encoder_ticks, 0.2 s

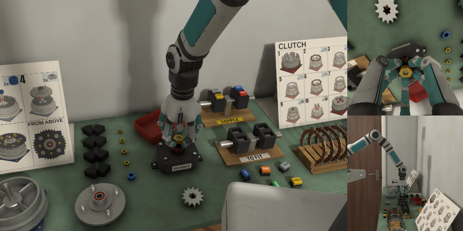R joints -35 46 99 0 35 -5, 507 315 101, 0 0 -100, 77 64 0, 36, tips 0 -26 147, 24 -8 146, 15 21 146, -15 21 147, -25 -8 147. Torso joints 821. Base. Camera -124 272 664, 79 8 -61, 13 -99 4
1649,2575,3175,2050,2441,1996,36,0,-26,147,24,-8,146,15,21,146,-15,21,147,-25,-8,147,821,0,0,2048

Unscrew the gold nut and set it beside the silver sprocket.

1649,2575,3173,2050,2443,2297,36,0,-26,147,25,-8,146,16,21,146,-15,21,146,-25,-8,147,821,0,0,2048
